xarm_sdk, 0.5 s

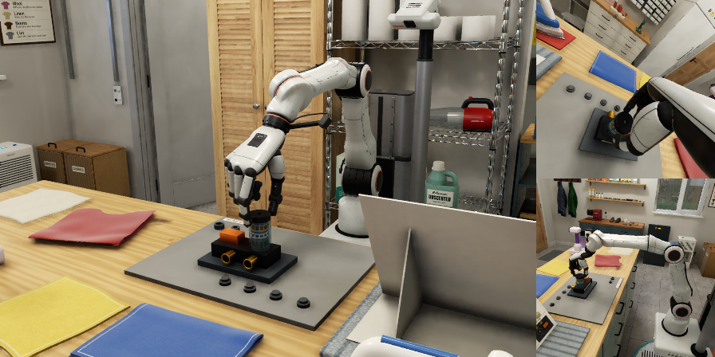R 717 -11 148, -1 -1 -100, 97 -25 -1, 36, tips 21 27 176, 22 107 178, 9 62 105, -14 57 94, -30 56 84. Base. Camera 1719 571 578, -84 -47 -29, -48 88 -2
arm.set_servo_cartesian([716.6, -10.9, 148.4, -179.4, 0.6, 75.7])
arm.set_gripper_position(227)
arm.move_thumb(20.8, 26.6, 176.2)
arm.move_index(21.8, 107.0, 178.4)
arm.move_middle(8.6, 61.6, 105.1)
arm.move_ring(-13.9, 56.8, 94.0)
arm.move_little(-30.2, 56.0, 84.0)
base.move(0.0, 0.0, 0.0)

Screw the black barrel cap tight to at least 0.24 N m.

arm.set_servo_cartesian([716.9, -13.0, 150.0, -180.1, -0.4, 110.3])
arm.set_gripper_position(229)
arm.move_thumb(20.7, 26.8, 176.2)
arm.move_index(21.7, 106.7, 178.4)
arm.move_middle(8.6, 61.7, 105.4)
arm.move_little(-29.6, 55.1, 84.5)
